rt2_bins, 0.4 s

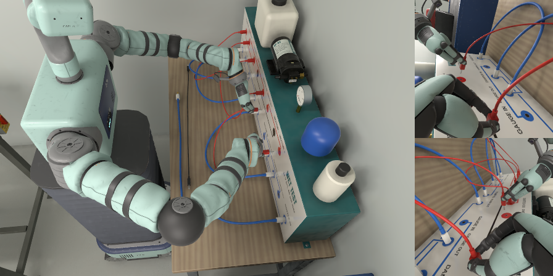R 558 -108 207, 54 -2 -84, 4 100 0, 2, tips 13 28 104, 14 49 106, 6 38 55. L 557 79 207, 53 1 -85, -2 100 0, 2, tips 13 -29 104, 13 -49 105, 6 -38 52. Base. Camera 335 -593 1011, 5 57 -82, 100 -8 0

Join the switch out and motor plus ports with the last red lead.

0 140 128 125 127 128 139 255 128 128 128 128 128 128 128 128 128 142 129 129 128 128 128 255 128 128 128 128 128 128 128 128 128 128 128 128
